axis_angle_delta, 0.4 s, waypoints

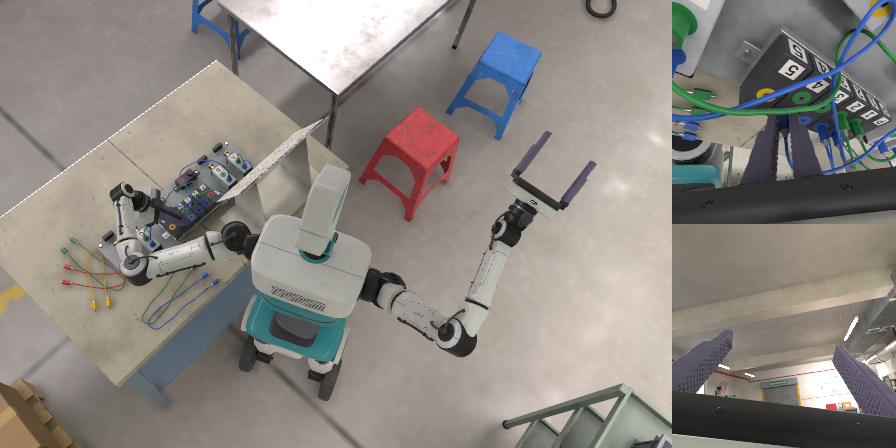R 381 -537 860, 74 -25 63, -13 -96 -24, 128. L 163 526 87, 23 -56 -79, 93 38 0, 14. Base. Camera -581 -115 1995, 44 5 -90, 31 -94 10

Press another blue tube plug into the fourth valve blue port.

right position: -0.1 -0.2 -0.2; rotation: 0.87 -0.50 -0.01 0.1
left position: -0.1 0.2 -2.0; rotation: 0.90 0.44 -0.01 1.9; gripper: 0.0
